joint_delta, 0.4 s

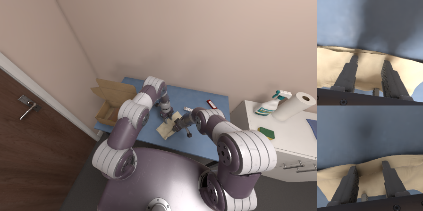R joints -21 29 86 43 44 13 -78, 415 -19 822, 15 22 -96, -83 56 0, 43. L joints -11 69 13 76 29 31 -139, 462 52 822, -15 -22 -96, 82 -57 0, 43. Torso joints 812. Base. Camera 14 17 1677, 55 14 -82, 24 -97 0

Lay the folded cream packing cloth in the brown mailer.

R501522497482503500497497 L499514500488501499500497 B500500500
